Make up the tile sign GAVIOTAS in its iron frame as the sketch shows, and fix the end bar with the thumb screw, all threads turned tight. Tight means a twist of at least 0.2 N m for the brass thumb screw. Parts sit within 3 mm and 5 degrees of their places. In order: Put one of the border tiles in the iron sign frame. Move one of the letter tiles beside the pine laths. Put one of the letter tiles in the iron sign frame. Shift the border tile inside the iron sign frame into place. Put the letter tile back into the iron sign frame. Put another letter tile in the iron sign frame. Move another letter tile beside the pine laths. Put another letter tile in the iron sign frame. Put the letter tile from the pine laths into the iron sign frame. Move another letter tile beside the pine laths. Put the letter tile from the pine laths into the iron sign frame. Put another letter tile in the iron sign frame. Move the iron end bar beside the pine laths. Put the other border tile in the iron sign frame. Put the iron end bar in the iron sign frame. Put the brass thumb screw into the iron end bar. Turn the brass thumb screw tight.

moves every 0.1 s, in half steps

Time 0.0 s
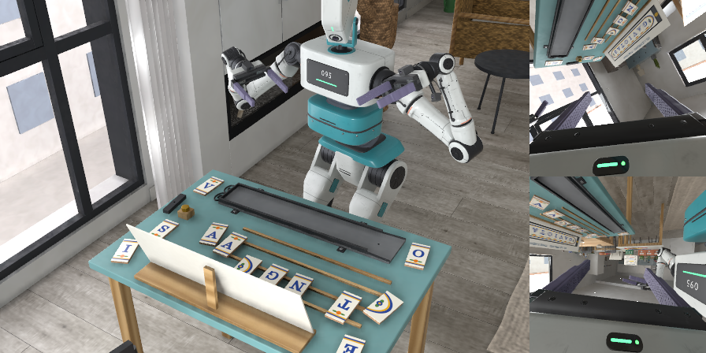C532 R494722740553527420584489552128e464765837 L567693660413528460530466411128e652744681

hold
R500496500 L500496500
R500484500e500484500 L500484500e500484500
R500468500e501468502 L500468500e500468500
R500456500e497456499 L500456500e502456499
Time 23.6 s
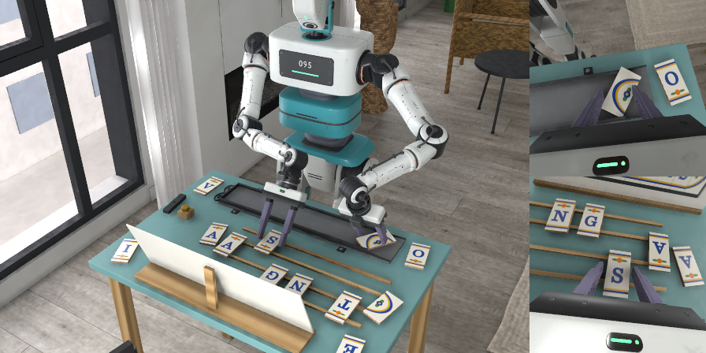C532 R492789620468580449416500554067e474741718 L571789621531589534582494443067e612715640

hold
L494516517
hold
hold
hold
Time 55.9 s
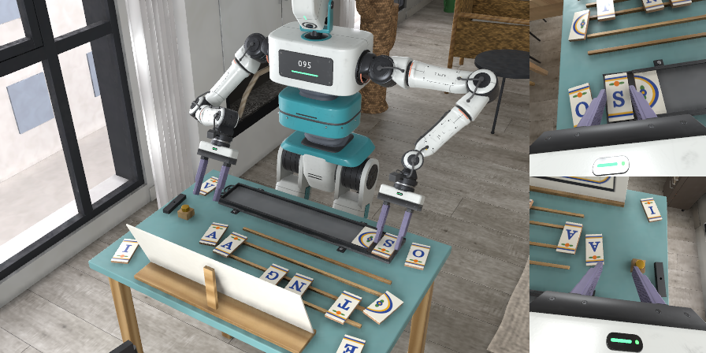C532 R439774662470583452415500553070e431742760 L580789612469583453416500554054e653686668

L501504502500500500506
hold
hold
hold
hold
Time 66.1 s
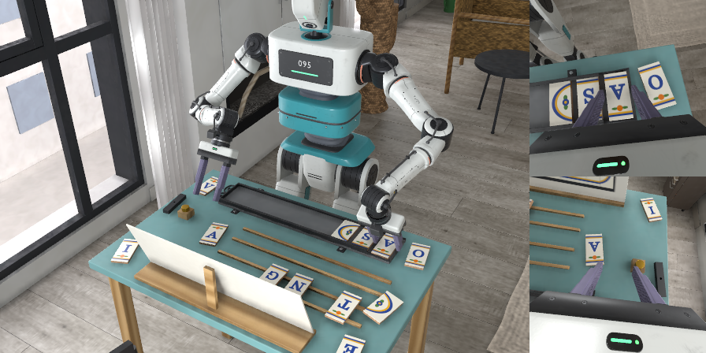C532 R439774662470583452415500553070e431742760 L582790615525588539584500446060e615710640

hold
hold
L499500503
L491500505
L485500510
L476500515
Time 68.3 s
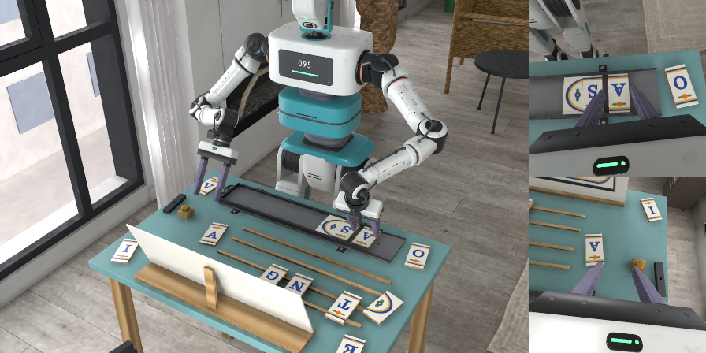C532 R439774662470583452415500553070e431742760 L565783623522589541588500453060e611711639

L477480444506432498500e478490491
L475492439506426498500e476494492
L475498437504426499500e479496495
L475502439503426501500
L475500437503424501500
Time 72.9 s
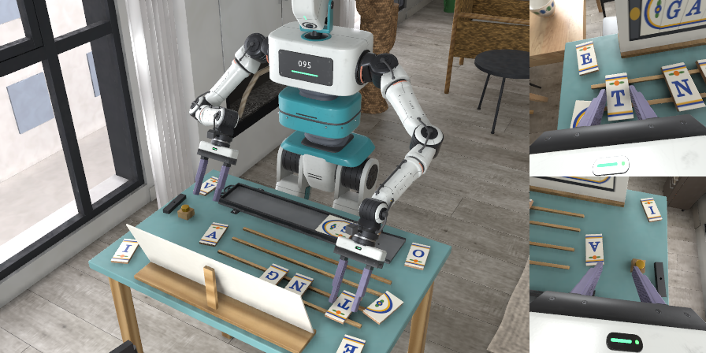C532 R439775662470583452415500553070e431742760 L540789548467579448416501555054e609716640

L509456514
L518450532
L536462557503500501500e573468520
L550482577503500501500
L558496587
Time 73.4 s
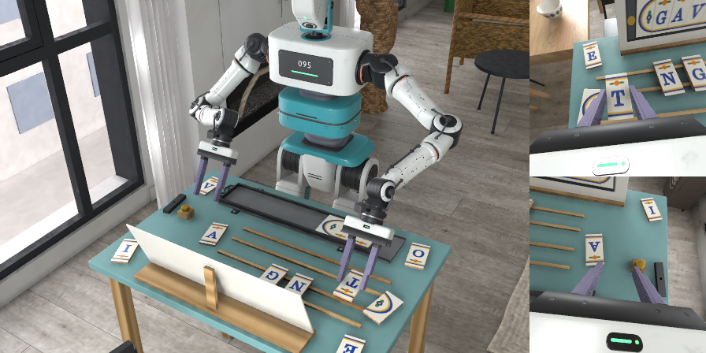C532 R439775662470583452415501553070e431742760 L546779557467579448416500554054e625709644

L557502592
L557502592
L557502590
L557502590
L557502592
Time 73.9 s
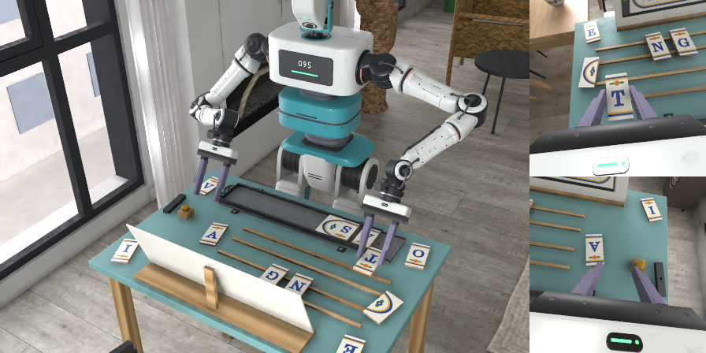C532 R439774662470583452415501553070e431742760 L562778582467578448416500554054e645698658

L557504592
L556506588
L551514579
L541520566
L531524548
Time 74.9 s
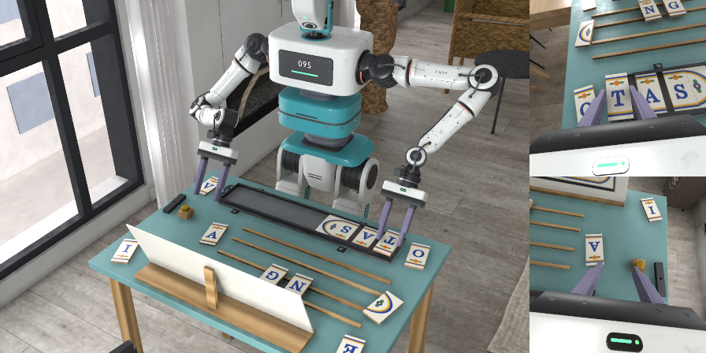C532 R439775662470583452415500553070e431742760 L581786611466579448416500555054e655683671

hold
hold
L501504502500498500500
L501510504
L498512505500498500500
L495512504
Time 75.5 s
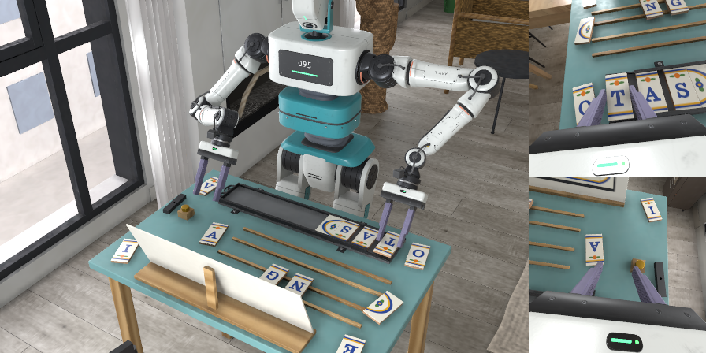C532 R439774662470583452415500553070e431742760 L581788612467579448415500553054e655684670

L494510502
L499508503500500500510
L499504503500500500506
hold
hold
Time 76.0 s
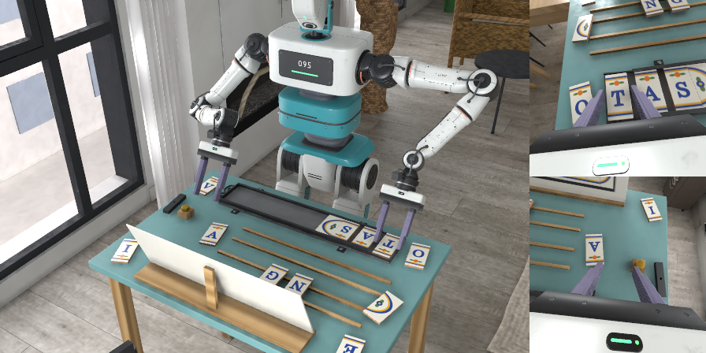C532 R439774662470583452415500553070e431742760 L580789612467579448415500553060e654686669

L498500501
L493500505
L485500510
L476500515
L469500520
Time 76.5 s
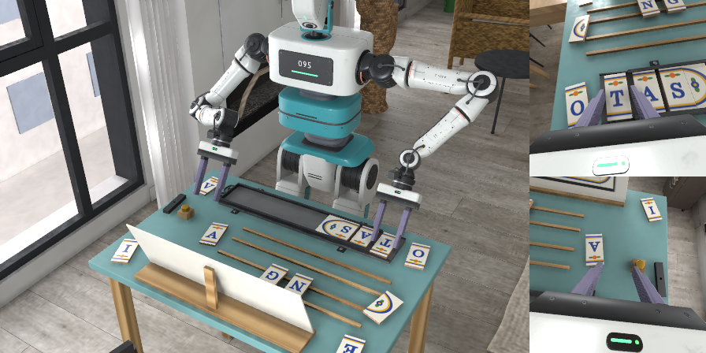C532 R439774662470583452415500553070e431742760 L577789614467579448415500553060e654687668

L462500525
L457500527
L460500525
L467500521
L476500515
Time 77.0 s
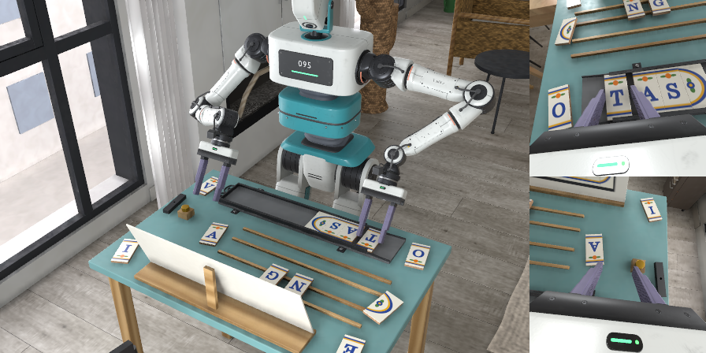C532 R439774662470583452415500553070e431742760 L567789621468579448415500553060e651694664

L483500511
L491500505
hold
hold
R489500493500498500500 L500490500
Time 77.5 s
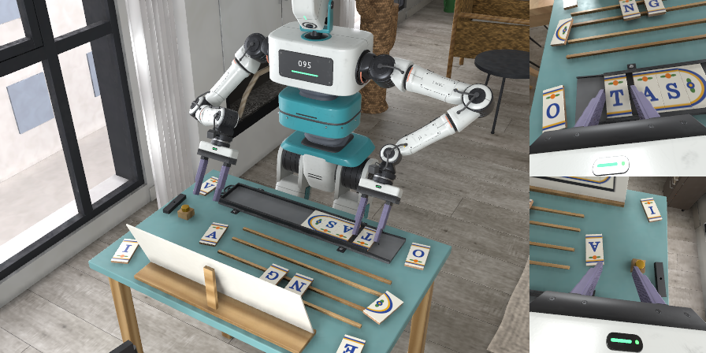C532 R439774662470583452415500553070e431742760 L565789622467579448415500553060e650695663

R477500485498496501500 L502480499
R464500477498492501500 L506466498
R450498469498488501500 L515456499500498500510
R436498460496486501500 L538462494501496497500
R427500452494484502500 L559472491503494497500
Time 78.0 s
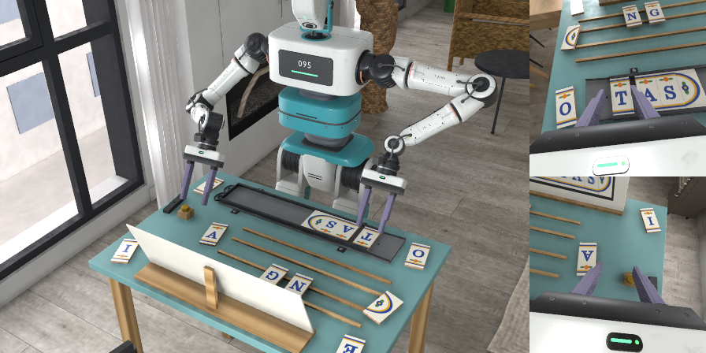C532 R428774655474581448411500546070e428739760 L569780622469579448414500552062e653687668

R424500449494484502500 L571484489506494498500e524450549
R422498450494484502500 L575496489506492498500e519456544
R424498449497484503500 L574500487504492499500e511458536
R424498449497484503500 L577502489505492496500e508460533
R424498449494484502500 L577502489505492496500
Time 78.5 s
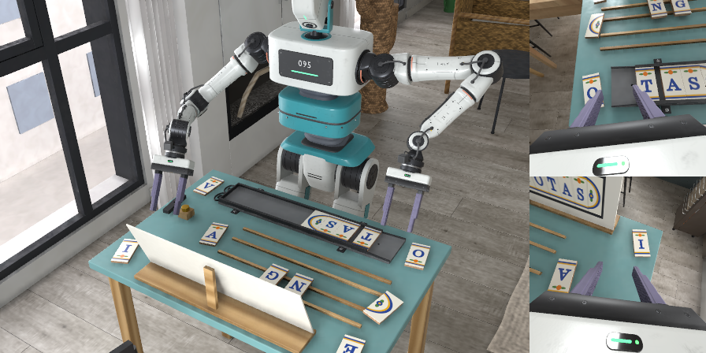C532 R406774641481579442405500531070e424732754 L590778618474582449411500545070e658674679

R424500451494484502500 L575502489506494498500
R433502457494486502500 L567500490504494499500
R444506463496488501500 L556500490504494499500
R462516473496492501500 L545502494504494499500
R477524483498494501500 L535502496
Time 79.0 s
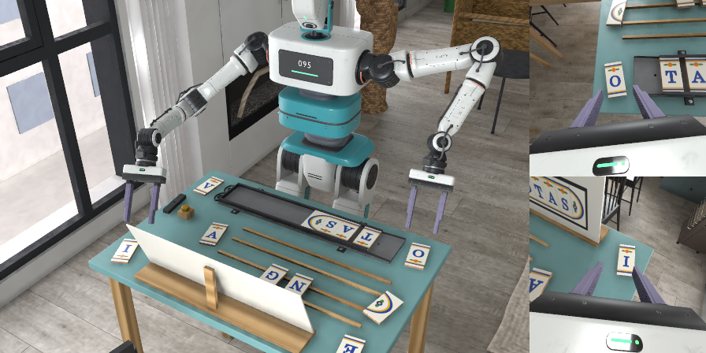C532 R389776630488577437402501519070e425726742 L607779616478585452408500540070e658666684

R489522493 L520504497501498497500
R499512498 L510506498
R500508500
L502500499
hold
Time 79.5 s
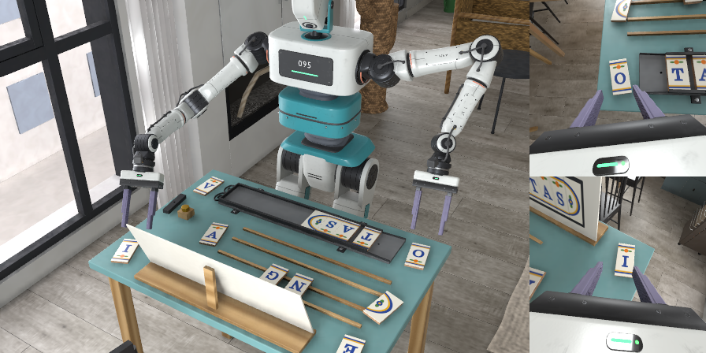C532 R388779629489577437402500518070e426726740 L610780615480585452408500539070e658665684

hold
B504500500
B516500500
B531500499
R499506496 B538500499
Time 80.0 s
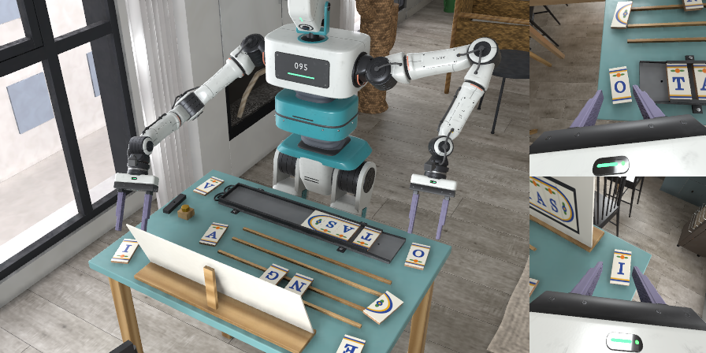C532 R384779624489576436402500518070e423726735 L606779610479585451408500539070e654665678

R499506498500500500500 B533500500
B519500500
hold
hold
hold
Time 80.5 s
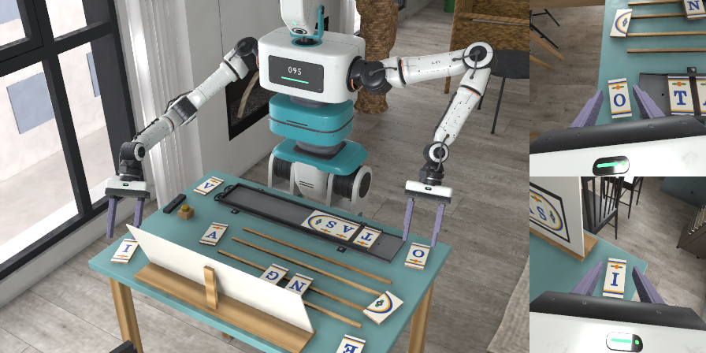C532 R379779616488576436402500518070e418727727 L601779602480585452408500540070e649665670

hold
hold
hold
R500502500 L500502500
R500512500 L500512500
R502524499 L500524500
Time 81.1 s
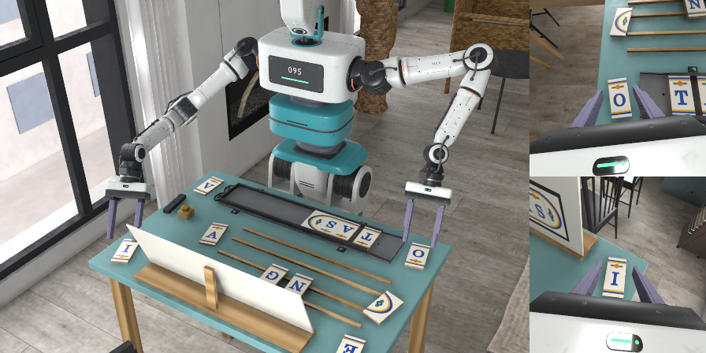C532 R379781616488576436402500518070e418727727 L601781602480585452408500540070e649666670

R502534499 L500536500
R502540499 L500542500
R502538499 L500538500
R500530500 L500530500
R500518500 L500518500
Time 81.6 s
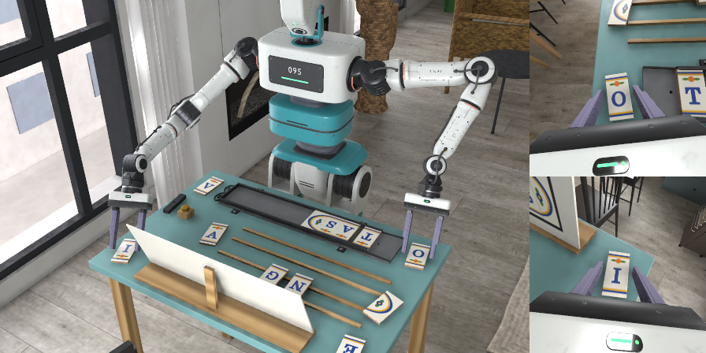C532 R380790616489576437402500518070e421729725 L601790602480585452408500540070e650675667

R500510500 L500510500
hold
hold
R500498500500500500475 L500500500500500500475
hold
hold
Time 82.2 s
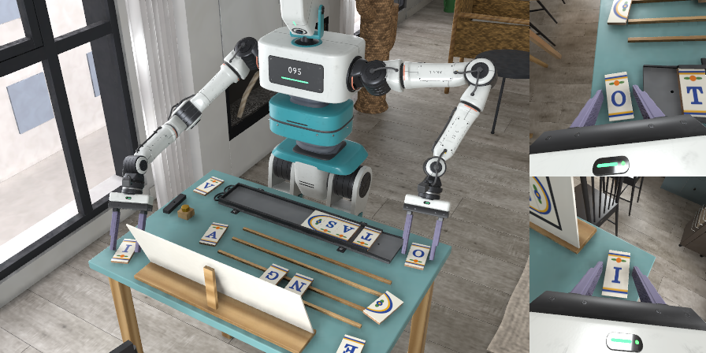C532 R380791616489576436402500518062e421730725 L601792602480585452408500540070e650676666

hold
hold
hold
R500498500 L500500500
R500486500 L500494500
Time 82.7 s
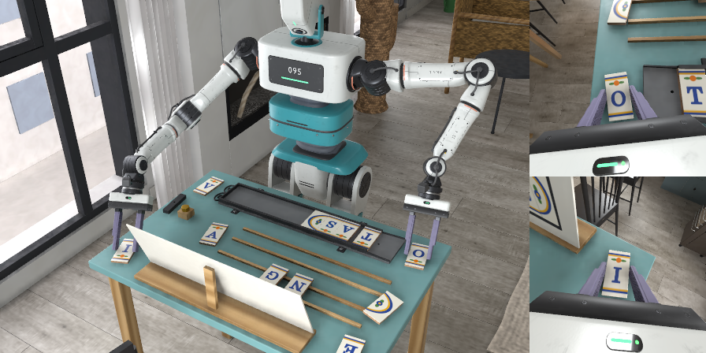C532 R380791616489576437402500518054e421730725 L601792602480585452408500540054e650676666

R500470500 L500488500
R502452506 L501482502
R509440514 L499476503
R527454543 L494468500
R548476572 L493464498
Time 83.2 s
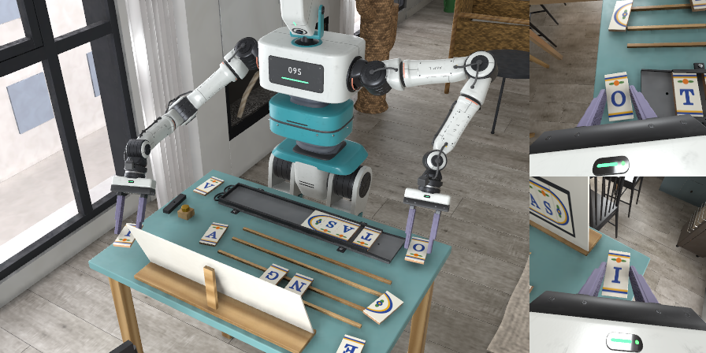C532 R384779623488576437402500519054e417729734 L601785602480585452408500540054e650671668

R562494581 L484466497499502503500
R569500570502502499500 L477470496498504501500
R583502533502506499500 L469480497500506500500
R594502495501508497500 L466488495500506500500
R599502474499510498500e525524469 L462494495500506500500
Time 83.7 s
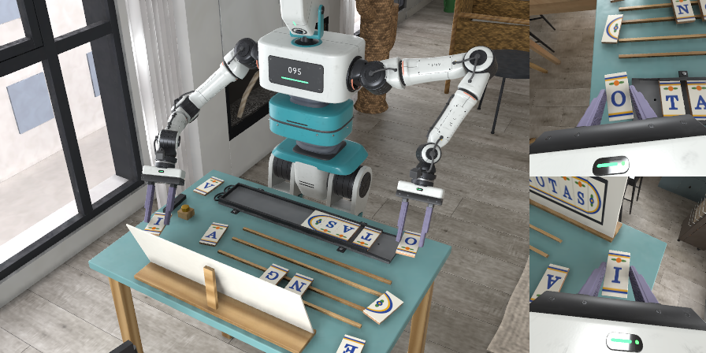C532 R406778632485577438403500524054e417736750 L593779601477585452410500543054e649668667

R601500467500512500500 L459496494501508502500
R598500466500512500500 L461498493500508500500
R596500466500512500500 L463500492500506500500
R597500468499512498500 L462500495500506500500
R599498467499512498500 L462500495498506501500
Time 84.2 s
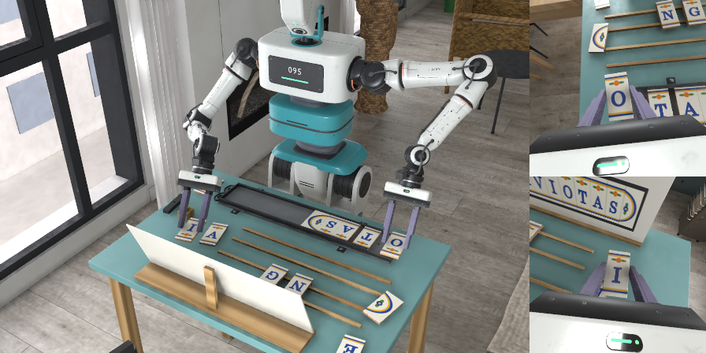C532 R433778623478577440406500535054e428744736 L582779599474585454413500549054e648673662

R599500467500512500500 L462500495498506501500
R597500468500512500500 L462502495500506500500
R597500468500510500500e563506440 L466506495501506502500
R597500468500510500500e565500440 L473508495501506502500
R597498468500512500500e575498442 L484510497
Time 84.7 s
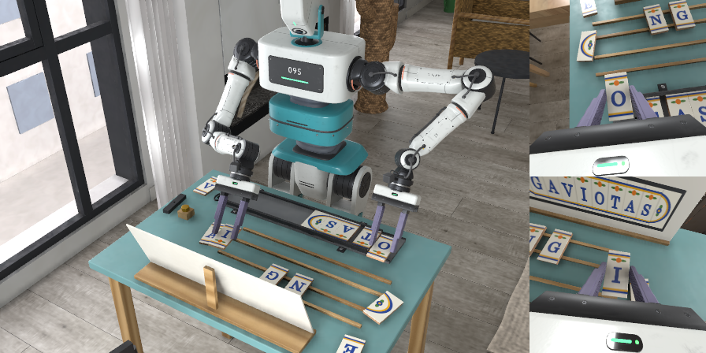C532 R460779614471577443411500546054e446747719 L573781598471585456416500554054e646679658

R595498469500512500500e578494445 L491512499
R586500472498510501500e571490455 L498510501
R573504477497508499500e561488464 L500506500
R553512482499506498500e547490476
R536518489
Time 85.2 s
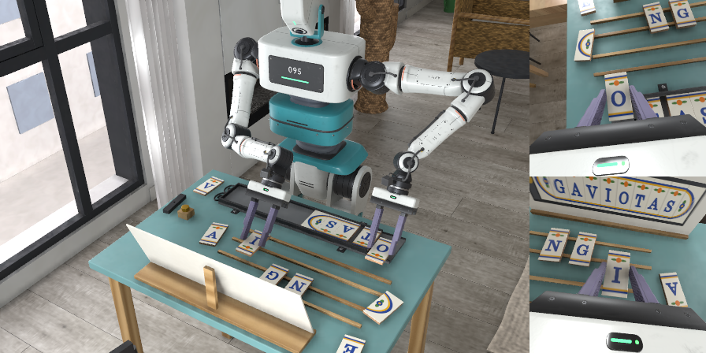C532 R479780607465577446416500554054e464744707 L573783598471585456416500554054e646681656

R519518495
R506512498500500500500
R500506500
hold
hold
hold
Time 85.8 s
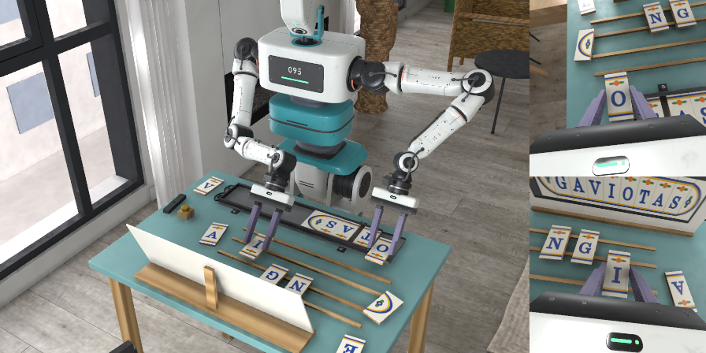C532 R481783607465577446416500554054e467744707 L573782598471585456416500554054e646681656

B495500500
B483500500
B470500500
B464500500
B468500499
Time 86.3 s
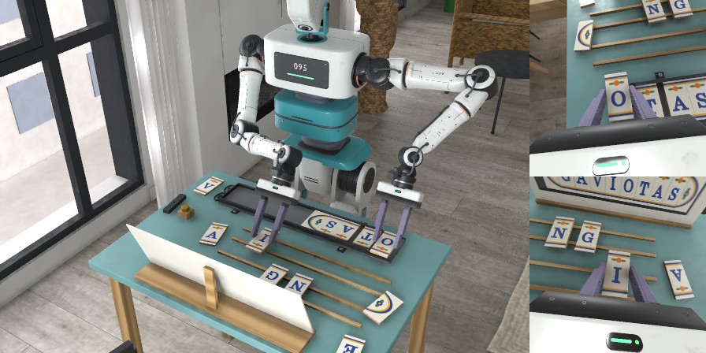C532 R487782616465577446416500554054e472744716 L579782607471585456416500554054e652681666

B482500499
hold
R499504496
hold
hold
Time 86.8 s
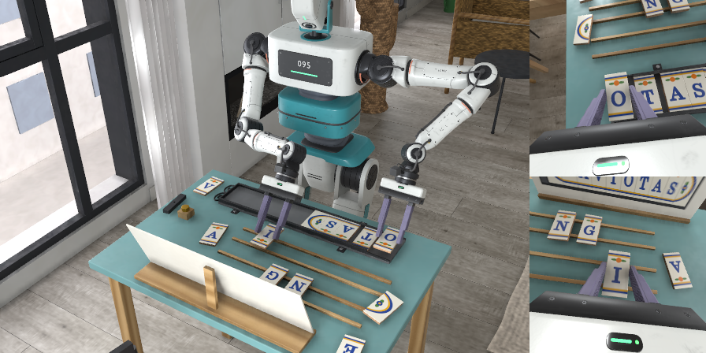C532 R489783620465577446416500554054e475744720 L580783611471585456416500554054e654681669

hold
hold
R501508502 L500506500
R503514501 L501514502
R503520501 L501520504
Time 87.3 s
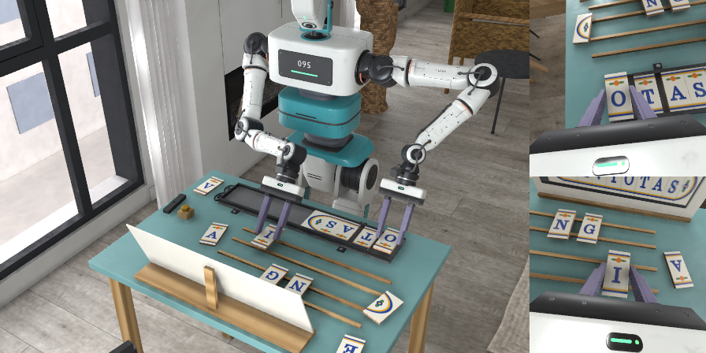C532 R489784620465577446416500554054e475745721 L581784611471585456416500554054e654682669

R503522503 L501524504
R501520502 L498522505
R500516500 L496518506
R501510502 L497512503
R501504502500500500513 L498508501500500500510
